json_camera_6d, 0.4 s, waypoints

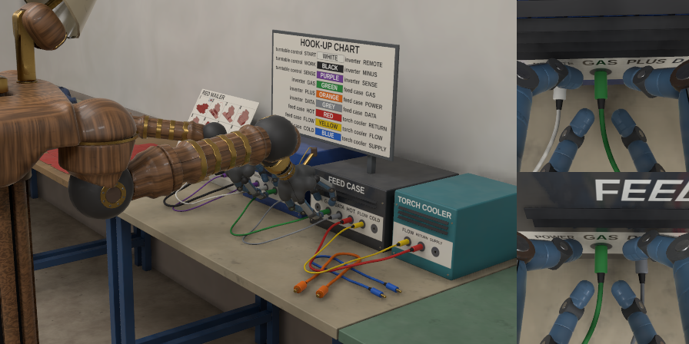R 183 107 2390, 55 58 60, 2 70 -71, 50, tips 0 -43 179, 42 0 179, 0 27 179, -27 0 179. L 20 51 2598, 56 59 58, 83 -39 -40, 50, tips 0 42 179, 41 0 179, 0 -27 178, -28 0 179. Base. Camera 821, 1 -96 -26
{"right": {"position": [0.183, 0.107, 2.390], "rotation": [0.835, -0.402, -0.375, 0.021, 0.705, -0.709], "gripper": 0.050, "thumb": [0.000, -0.043, 0.179], "index": [0.042, 0.000, 0.179], "middle": [0.000, 0.027, 0.179], "ring": [-0.027, 0.000, 0.179]}, "left": {"position": [0.020, 0.051, 2.598], "rotation": [0.008, -0.706, 0.708, 0.829, -0.392, -0.400], "gripper": 0.050, "thumb": [0.000, 0.042, 0.179], "index": [0.041, 0.000, 0.179], "middle": [0.000, -0.027, 0.178], "ring": [-0.028, 0.000, 0.179]}, "base": [0.000, 0.000, 0.000]}

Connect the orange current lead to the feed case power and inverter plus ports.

{"right": {"position": [0.187, 0.083, 2.318], "rotation": [0.840, -0.394, -0.372, 0.015, 0.703, -0.711], "gripper": 0.050, "thumb": [0.000, -0.043, 0.179], "index": [0.041, 0.000, 0.179], "middle": [0.000, 0.027, 0.178], "ring": [-0.027, 0.000, 0.179]}, "left": {"position": [0.023, 0.025, 2.526], "rotation": [0.012, -0.699, 0.715, 0.833, -0.389, -0.394], "gripper": 0.050, "thumb": [0.000, 0.042, 0.179], "index": [0.042, 0.000, 0.179], "middle": [0.000, -0.027, 0.178], "ring": [-0.028, 0.000, 0.179]}, "base": [0.000, 0.000, 0.000]}
